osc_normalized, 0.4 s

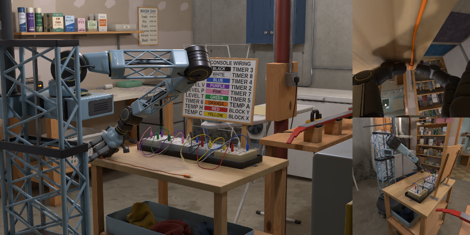R 463 208 10, -7 65 -76, -99 6 14, 19, tips 0 -22 158, 30 125 157, 0 20 160, -30 124 157. Base. Camera -1437 -1425 607, 83 53 -16, 53 -85 -1

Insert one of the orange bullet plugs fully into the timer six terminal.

[-0.001, -0.002, -0.028, 0.000, 0.000, 0.000, 0.92, 0.000, 0.017, 0.000, 0.000, 0.000, 0.000, 0.000, -0.035, 0.000, 0.000, 0.000, 0.000, 0.000, 0.000, 0.000]
